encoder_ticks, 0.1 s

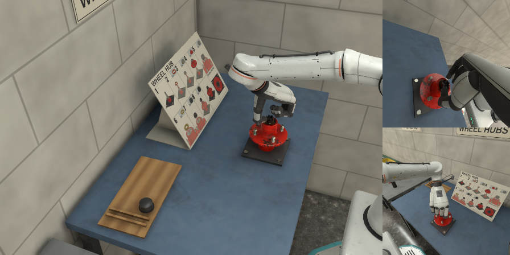R joints 1 12 94 -70 120 85, 514 -125 138, -2 1 -100, -58 -82 0, 19, tips 24 38 155, 24 95 157, 9 62 105, -14 56 93, -30 56 84. Torso joints 364. Base. Camera 263 965 1015, 36 -68 -64, -90 -44 -3
2057,2185,3113,1247,3415,3020,19,24,38,155,24,95,157,9,62,105,-14,56,93,-30,56,84,364,0,0,2048

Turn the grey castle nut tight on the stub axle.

2035,2074,3247,1286,3174,2932,19,24,38,155,24,96,157,9,62,106,-14,57,94,-30,55,84,364,0,0,2048
